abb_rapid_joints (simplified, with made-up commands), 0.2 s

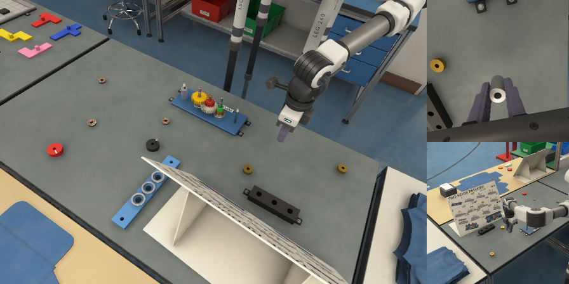R joints -92 102 104 121 87 71 63, 582 232 85, 0 0 -100, -100 0 -1, 21. Torso joints 671. Base. Camera 1132 273 662, -56 -26 -79, -52 85 9
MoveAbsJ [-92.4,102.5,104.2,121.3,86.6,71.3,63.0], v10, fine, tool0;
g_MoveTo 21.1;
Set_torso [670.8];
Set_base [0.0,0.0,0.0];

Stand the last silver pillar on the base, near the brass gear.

MoveAbsJ [-89.8,104.8,101.0,128.2,84.7,72.2,53.6], v400, fine, tool0;
g_MoveTo 0.0;
Set_base [0.1,0.0,0.0];
